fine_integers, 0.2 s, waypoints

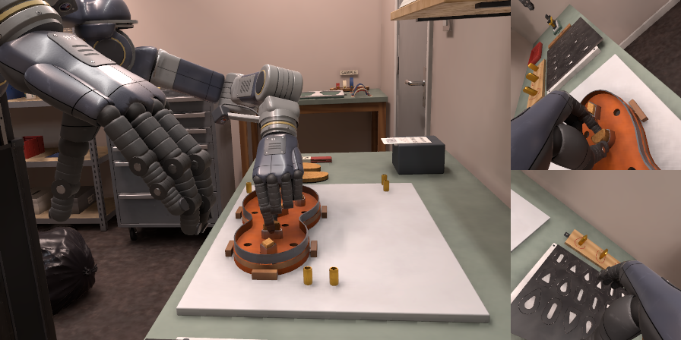R 418 -443 214, 0 0 -100, 100 0 0, 96, tips 15 -12 123, 21 106 124, 4 106 125, -13 107 122, -28 104 102. L 457 -46 56, 4 -3 -100, -4 100 -3, 4, tips 17 -34 124, 16 -60 125, 6 -45 63, -10 -43 56, -22 -42 51. Base. Camera 593 -780 331, -20 95 -24, 98 20 -6
41770,-44297,21433,-22187,-22186,5,9600,1495,-1202,12307,2111,10563,12425,395,10631,12533,-1255,10666,12163,-2814,10435,10223,45743,-4602,5612,-703,30979,-439,398,1673,-3384,12350,1598,-6030,12536,647,-4534,6277,-972,-4329,5588,-2227,-4161,5064,0,0,0

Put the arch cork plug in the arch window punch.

41817,-44311,21440,-22184,-22182,6,9600,1492,-1200,12307,2112,10562,12425,393,10631,12533,-1256,10666,12164,-2815,10434,10224,45777,-4602,5735,-705,30994,-429,716,1673,-3084,12350,1598,-6330,12536,644,-4537,6269,-979,-4343,5575,-2116,-4124,5100,5,-1,4
